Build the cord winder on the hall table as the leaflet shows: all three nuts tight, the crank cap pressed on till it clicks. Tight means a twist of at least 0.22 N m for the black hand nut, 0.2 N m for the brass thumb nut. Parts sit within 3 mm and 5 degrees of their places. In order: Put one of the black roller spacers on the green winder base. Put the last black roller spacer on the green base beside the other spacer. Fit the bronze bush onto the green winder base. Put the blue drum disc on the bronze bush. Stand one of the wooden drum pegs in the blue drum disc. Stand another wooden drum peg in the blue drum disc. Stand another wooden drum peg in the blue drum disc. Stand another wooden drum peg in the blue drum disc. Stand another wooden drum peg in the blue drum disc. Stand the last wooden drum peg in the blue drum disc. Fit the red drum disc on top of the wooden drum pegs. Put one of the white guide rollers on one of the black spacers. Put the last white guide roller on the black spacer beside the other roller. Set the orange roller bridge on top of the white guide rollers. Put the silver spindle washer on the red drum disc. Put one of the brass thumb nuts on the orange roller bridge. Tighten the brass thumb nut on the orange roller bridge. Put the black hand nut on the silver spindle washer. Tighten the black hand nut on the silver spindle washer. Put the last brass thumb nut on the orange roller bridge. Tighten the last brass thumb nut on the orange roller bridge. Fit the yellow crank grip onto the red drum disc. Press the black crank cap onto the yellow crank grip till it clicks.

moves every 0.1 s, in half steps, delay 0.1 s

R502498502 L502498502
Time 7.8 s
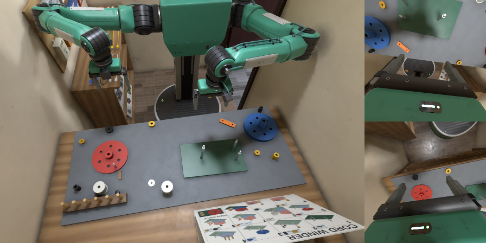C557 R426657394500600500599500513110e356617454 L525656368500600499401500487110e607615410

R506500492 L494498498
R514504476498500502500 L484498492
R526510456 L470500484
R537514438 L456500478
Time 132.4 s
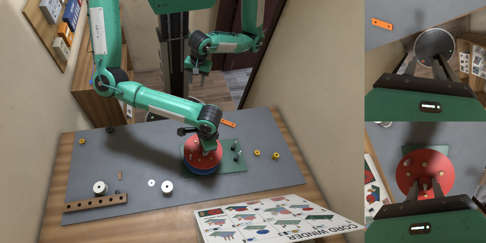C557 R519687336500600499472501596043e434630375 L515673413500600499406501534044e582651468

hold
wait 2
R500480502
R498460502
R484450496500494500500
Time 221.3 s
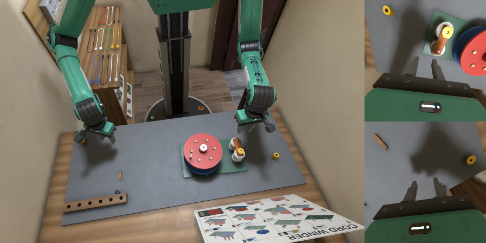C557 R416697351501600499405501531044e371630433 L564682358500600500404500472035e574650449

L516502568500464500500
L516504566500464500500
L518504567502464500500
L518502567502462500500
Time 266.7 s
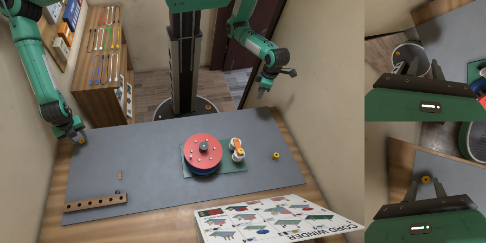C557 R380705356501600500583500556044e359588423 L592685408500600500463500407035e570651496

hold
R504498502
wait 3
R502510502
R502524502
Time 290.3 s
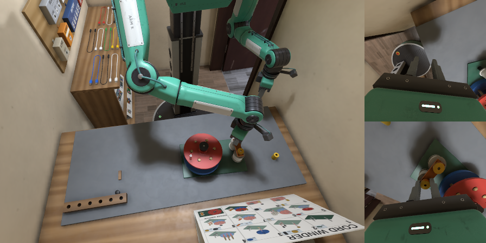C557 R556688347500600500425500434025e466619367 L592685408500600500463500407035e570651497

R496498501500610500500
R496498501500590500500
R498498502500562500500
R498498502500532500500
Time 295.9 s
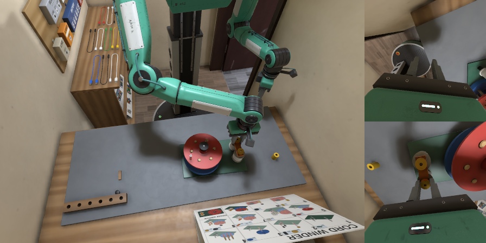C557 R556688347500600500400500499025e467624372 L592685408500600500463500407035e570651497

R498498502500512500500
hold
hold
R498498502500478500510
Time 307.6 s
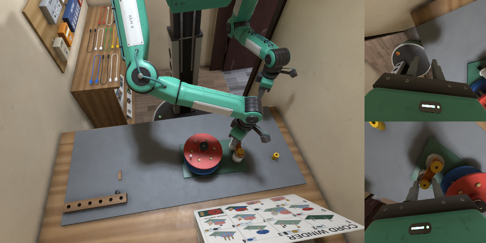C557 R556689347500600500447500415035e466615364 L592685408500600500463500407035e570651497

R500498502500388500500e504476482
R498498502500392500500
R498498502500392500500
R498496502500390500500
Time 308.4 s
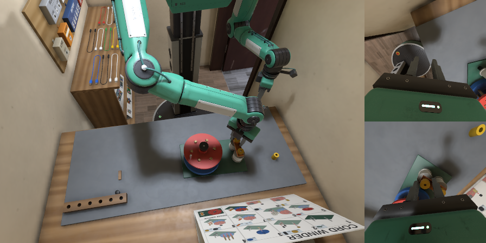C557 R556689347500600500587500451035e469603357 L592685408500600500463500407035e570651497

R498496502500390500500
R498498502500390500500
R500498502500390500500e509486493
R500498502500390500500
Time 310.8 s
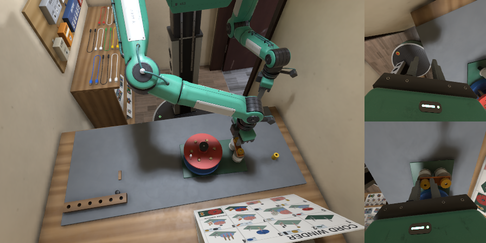C557 R556689347500600499504499400025e467610361 L592685408500600500463500407035e570651497

R498498500500612500500
R498498500500606500500
R498498500500582500500e500526520
R498498502500462500500
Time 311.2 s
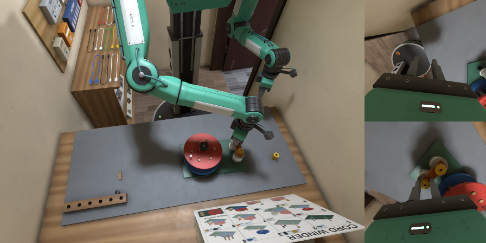C557 R556689347500600500437500422025e467616365 L592685408500600500463500407035e570651497

hold
hold
hold
hold
R498498502500508500500
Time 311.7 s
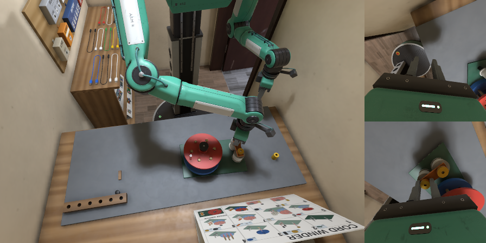C557 R556689347500600500461500408024e467614363 L592685408500600500463500407035e570651497

R498498502500518500500
R498498502500526500500
R498498502500526500500
R498498502500522500500
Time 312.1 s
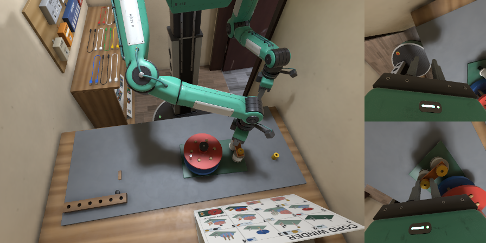C557 R556689347500600500450500413024e467615364 L592685408500600500463500407035e570651497

R498498502500516500500
R498498500500512500500
R498498502500498500500
hold
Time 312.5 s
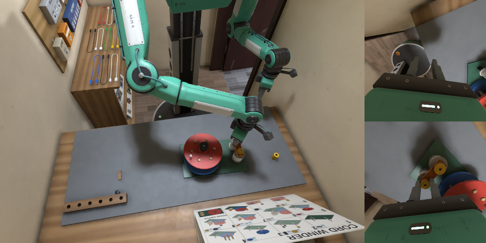C557 R556689347500600500443500418024e467615364 L592685408500600500463500407035e570651497

hold
hold
hold
R498498502500500500500
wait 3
R498498502500500500511
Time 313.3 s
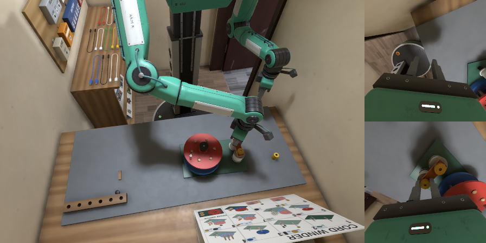C557 R556689347500600500445500417024e467615364 L592685408500600500463500407035e570651497

hold
R498498502500498500500
hold
hold
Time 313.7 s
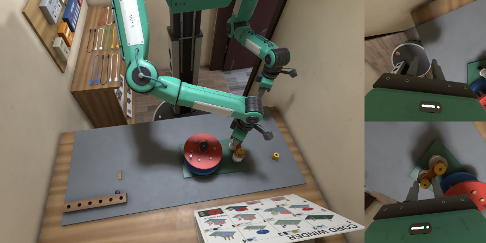C557 R556689347500600500446500416035e466615364 L592685408500600500463500407035e570651497

hold
R500494502 L498500498500500500505
R498480502 L502502484499502496500
R494464499 L504506464497504492500
R483454494500504500500 L509512441495506489500
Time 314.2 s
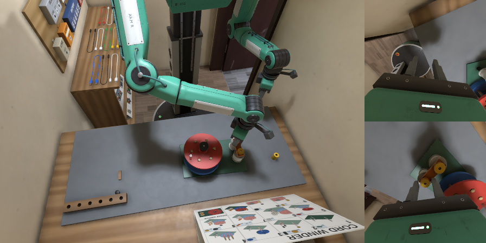C557 R556685347500600500446500416035e465614363 L593686404503600499462500407040e571652494

R465454488500506500500 L512518421494508485500
R442464479500510500500 L514522405492510483500
R421472472500514500494 L513522397490512481500
R407478468500516500500 L515520397488512480500
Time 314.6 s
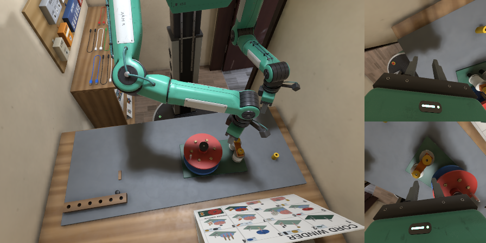C557 R545678343500600500440500420029e454611360 L596691385514599494456500410040e575654480

R399480465500518500500 L515520397488512480500
R399486465500518500500 L515520397488512480500e525498425
R399492465500518500500 L515520397488512482500
R400496463500518500500 L517522395488512482500
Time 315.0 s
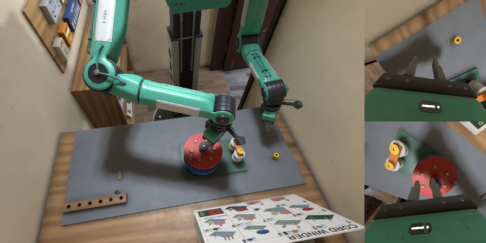C557 R524675335500600499430500429029e434608360 L599696362527595485448501414040e580654464

R400496463500518500500 L515520399488512482500
R400498463502518500500 L513518411488510484500
R401500466500518500500 L509514427489508489500
R400510465500518502500 L509510445491506491500
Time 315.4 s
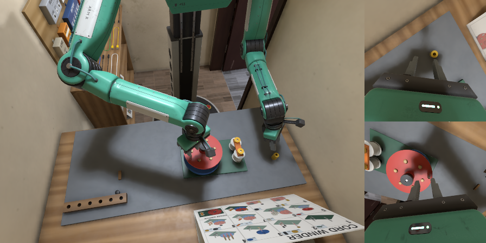C557 R502675327501600500421500439029e417605363 L602700343536590476443501418040e581651450

R403522466500518502500 L505506462493506493500
R407532468500518500500 L502502484
R409538469500516500500
R409540469500516500500
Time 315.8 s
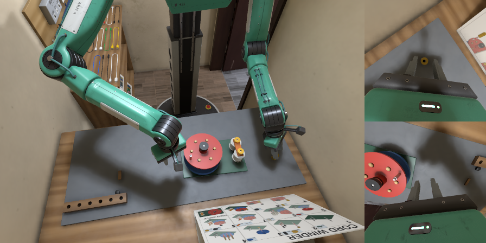C557 R482681319500600500414500449029e406604368 L602701337538588472441500420040e582650447

R409540467500516500500
R407540466498516500500 L502500502
R409540467498518502500
R409540467498518502500
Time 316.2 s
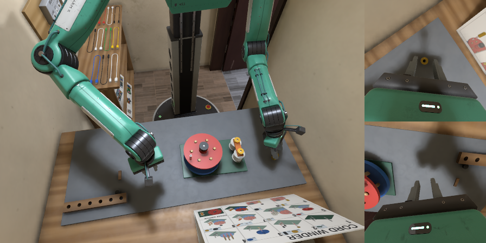C557 R463690311500600500408500460029e399603372 L602701337538588472440500420040e582650447

R411540469500516500500
R409538469500516500500
R411538469500516500500
R423534472498514500500
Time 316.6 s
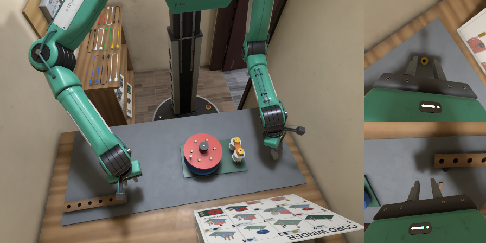C557 R443699304501600501404501472029e397604375 L602701337538588472440500420040e582650447

R436526476498512502500
R452518482498510502500
R469512490
R484504496500502500500
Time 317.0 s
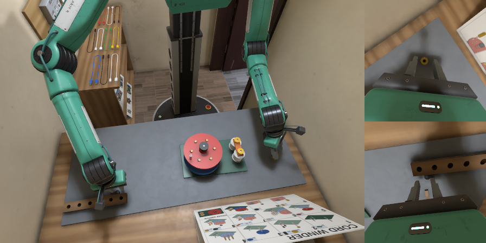C557 R433705300501600500402501479029e398606375 L602701337538588472440500420040e582650447

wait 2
R502498502
hold
L502500502
L502508502
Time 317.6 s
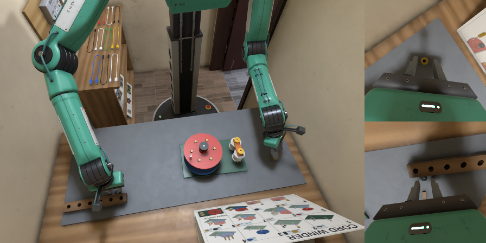C557 R432705299501600500402501479029e398606375 L602701337538588472440500420040e582650447

L502518502
L500526502
L500530502
L500526502
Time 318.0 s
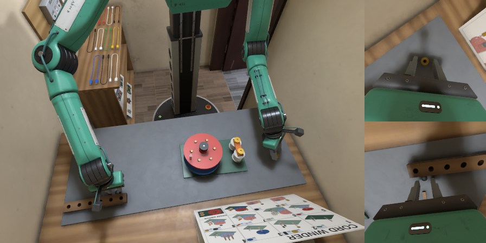C557 R432705299501600500402501479029e398606375 L602706337538588472441500420040e581650447

L502518502
L502508502
hold
L502498502500500500460
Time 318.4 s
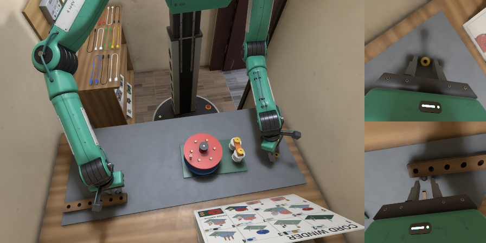C557 R432705299501600500402501479029e398606375 L602709337538588472441500420040e581650446

hold
hold
hold
hold
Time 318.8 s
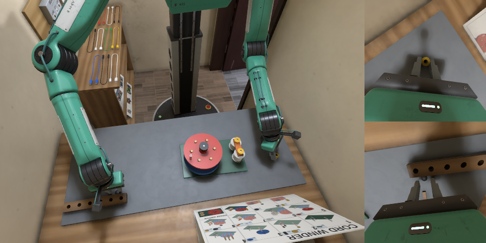C557 R432705299501600500402501479029e398606375 L602709337538588472440500420021e581650446

hold
L496480501500502500500e506498497
L490464501500504500500e508498501
L480456500500512500500
L468460496498520500500
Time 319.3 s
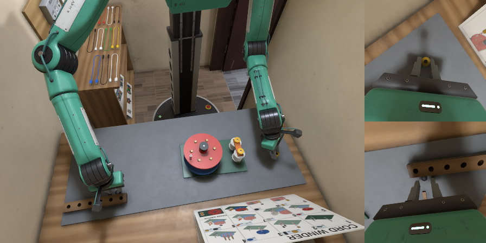C557 R432705299501600500402501479029e398606375 L600703337537588471437500422021e582650447

L455460492498526498500
L443458491498532498500
L439456490496536498500
L438456492496536498500
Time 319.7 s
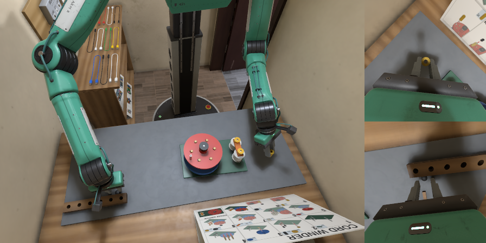C557 R432705299501600500402501479029e398606375 L589694335531587461421501438021e583651450

L438458492498536500500
L438458492498536500500
L437456490496536500500
L435456492496536500500
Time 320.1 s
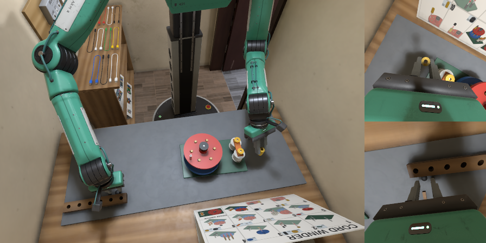C557 R432705299501600500402501479029e398606375 L575686333520586453408501461021e584651450

L436460492496536500500
L438466492496536500500e514494484
L436474492496536500500e514494482
L438484492498536502500
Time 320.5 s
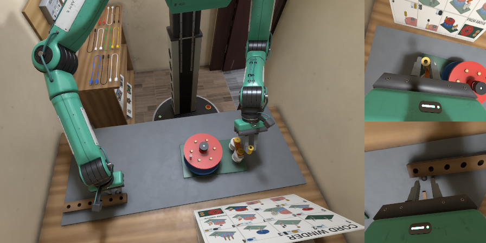C557 R432705299501600500402501479029e398606375 L561679331508584447401501486021e586650447

L436486494498536502500
L436486494496536501500
L434486496496536501500
L434486496496536501500
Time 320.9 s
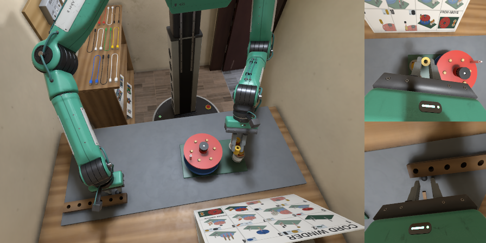C557 R432705299501600500402501479029e398606375 L547676329493583445401501513021e587649444

L434486494496536501500
L436488494498536502500
L438486496498536502500
L436486498496536501500
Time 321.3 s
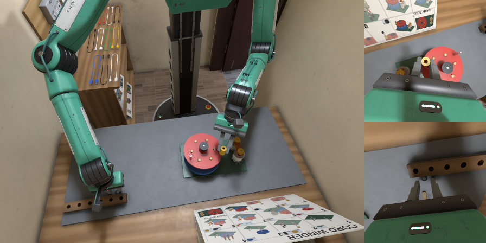C557 R432705299501600500402501479029e398606375 L533674327478582447408501538021e588647438

L436488498496536503500
L436490498498536504500
L436490496498536504500
L438496498498536502500
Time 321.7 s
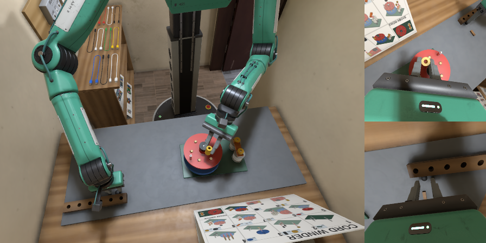C557 R432705299501600500402501479029e398606375 L519672326464580453421500561021e587644431

L446498499498532502500
L452500500498528504500
L464504502498520504500
L476506501498514502500
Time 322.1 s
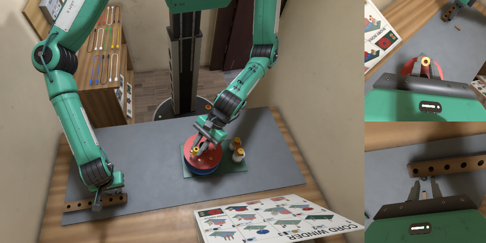C557 R432705299501600500402501479029e398606375 L509673325453579460435500576021e585642426

L490504503500508500500
L498500502
hold
hold
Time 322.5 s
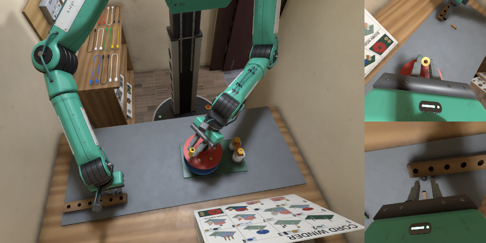C557 R432705299501600500402501479029e398606375 L507673325452579462438500578021e585641424

hold
L502502502
L500506502
L500508504
L501508504
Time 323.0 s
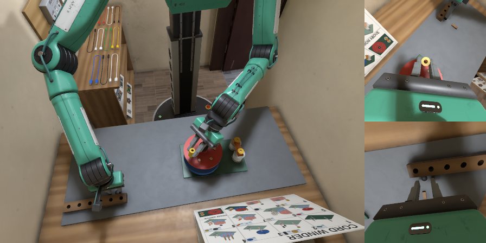C557 R432705299501600500402501479029e398606375 L507675325452579462438500578021e584641425

L503510504
L503510504
L502508502
L500506500500500498500
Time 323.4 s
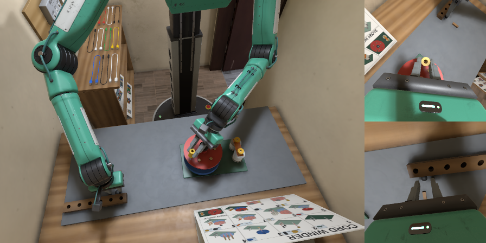C557 R432705299501600500402501479029e398606375 L507677326452579462438500578021e584642425

L496504498502500496500
L496502498505500493500
L498500500507500491500
L498500500507500491500
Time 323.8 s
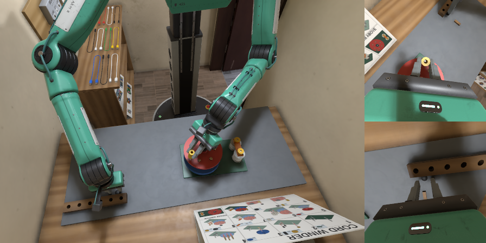C557 R432705299501600500402501479029e398606375 L507678325456583465438500578021e582640423

L498502500507500489500
L500504502507500491500
L500506502505500493500
L502508502502500496500
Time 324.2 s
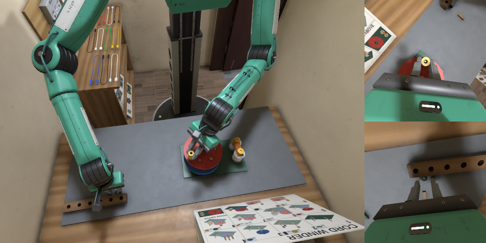C557 R432705299501600500402501479029e398606375 L506679325462587469438501578021e580638419

L502508502502500496500
L501510504
L501510504
L501510504
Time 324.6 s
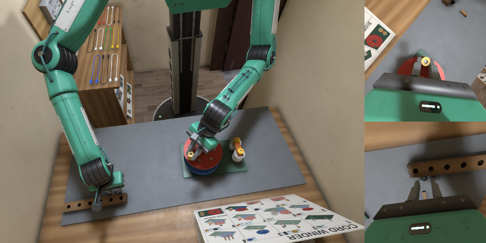C557 R432705299501600500402501479029e398606375 L506682325464588470438501578021e580638419

L502510502
L502510502
L502510502
L502506502500500500511
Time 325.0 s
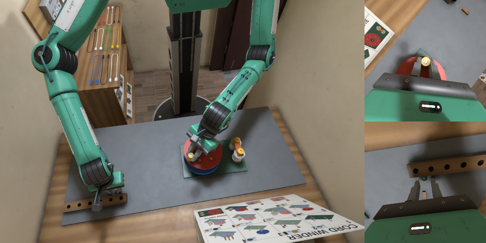C557 R432705299501600500402501479029e398606375 L506684325464588470438501578021e579639419

L502502502
hold
hold
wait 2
R504510502500510500500 L502480502
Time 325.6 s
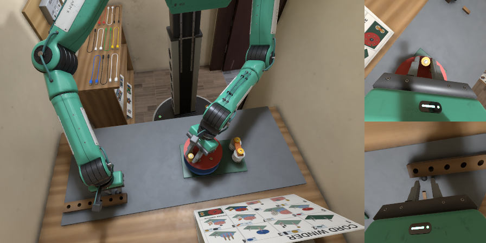C557 R432705299501600500402501479029e398606375 L507685325464588470438501578032e579639419

R506522503500518500500 L501462504
R506528503500514502500 L502450512
R502524502498506502471 L503450527502500496500
R500514504 L502466551507500493500
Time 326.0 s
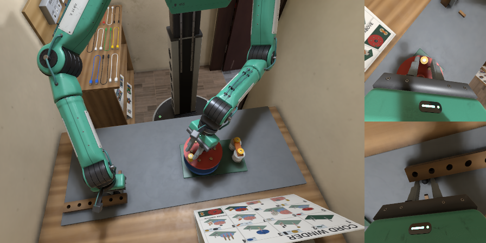C557 R433710299500600500401500488021e402609375 L507676327465589471438501578032e581638419

L503484575509500489540
L504498597512500485540
L504502611514500484540
L504512617514500482540
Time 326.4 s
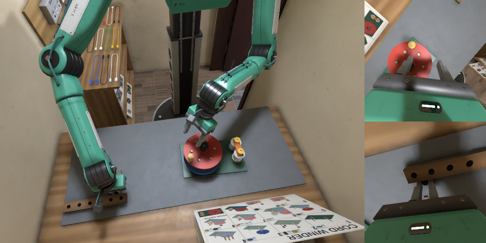C557 R433711299500600499401500488017e402609375 L507674346474594478438501578084e584642426

L504518617514500482526
L504524617514500482500
L504530617516500484500
L504532615516500484500
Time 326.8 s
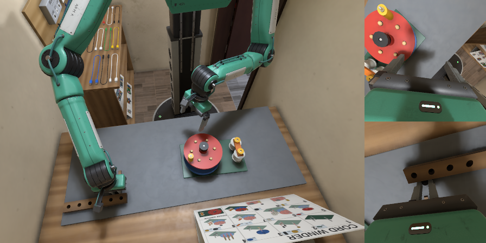C557 R433711299500600499401500488017e402609375 L508679370486598488437501578110e585647436

L504532611514500484500
L505528603512502483500
L505524587512502485500
L504518565509500489500
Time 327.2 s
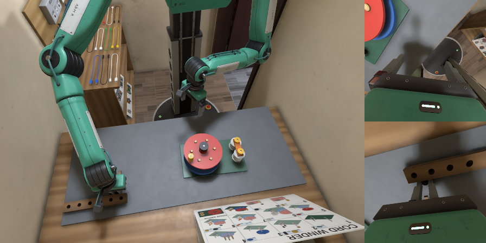C557 R433711299500600499401500488017e402609375 L509686391497600496438501578110e585650446

L502512547507500493500
L501504526
hold
hold
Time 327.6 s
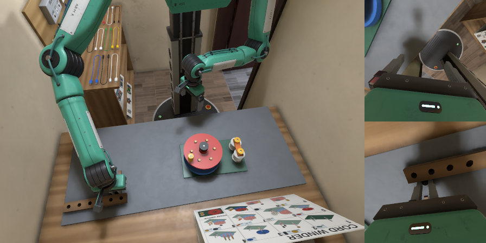C557 R433711299500600499401500488017e402609375 L509687397501600499438501578110e585651449

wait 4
L500500500
hold
hold
L502498502
R502498502
R502484502
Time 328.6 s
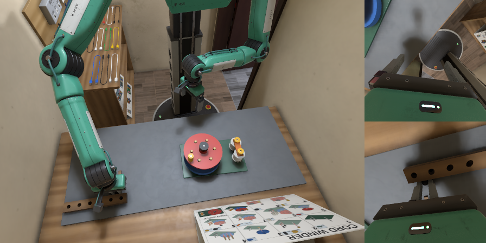C557 R433711299500600499401500488017e402609375 L509688397500600500438501578110e585650448

R504464502
R511446505
R525440513
R550444520
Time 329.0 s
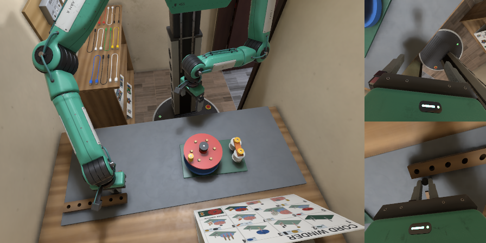C557 R435702300500600499401500488017e397605375 L509688397500600500438501578110e585651449

R571454527
R589460533
R596460536
R600460539
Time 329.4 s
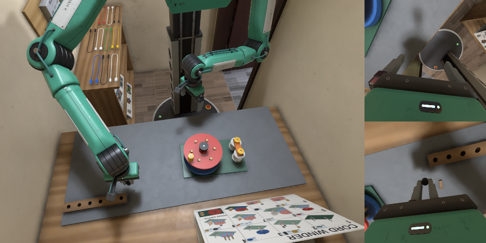C557 R452693306500600499401500488017e397603374 L509688397500600500438501578110e585650449

R598462540
R598460538
R596460536
R598460538
